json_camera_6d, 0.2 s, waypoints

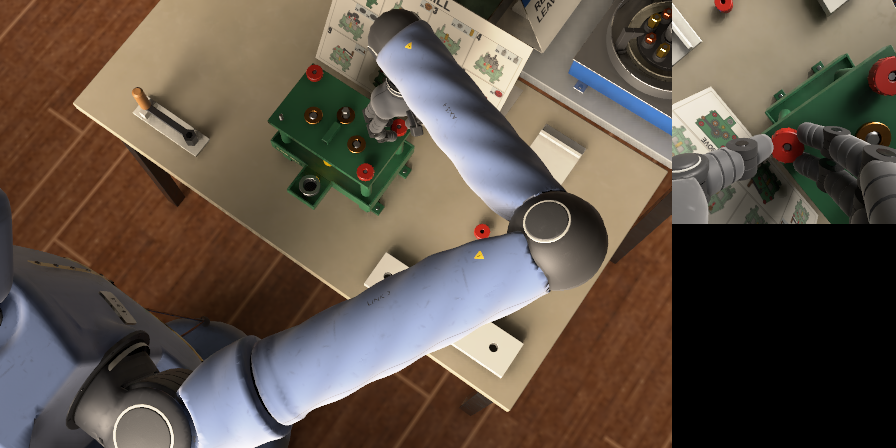R 122 -189 1641, 4 27 96, -97 25 -3, 20, tips 0 -22 175, 15 21 177, -15 20 177. Base. Camera 2509, -5 -27 -96
{"arm": {"position": [0.122, -0.189, 1.641], "rotation": [0.249, 0.928, -0.277, -0.968, 0.251, -0.027], "gripper": 0.020, "thumb": [0.000, -0.022, 0.175], "index": [0.015, 0.021, 0.177], "middle": [-0.015, 0.020, 0.177]}, "base": [0.000, 0.000, 0.000]}

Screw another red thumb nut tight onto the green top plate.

{"arm": {"position": [0.122, -0.189, 1.640], "rotation": [-0.166, 0.950, -0.263, -0.985, -0.149, 0.086], "gripper": 0.005, "thumb": [0.000, -0.001, 0.167], "index": [0.015, 0.007, 0.172], "middle": [-0.015, 0.006, 0.172]}, "base": [0.000, 0.000, 0.000]}
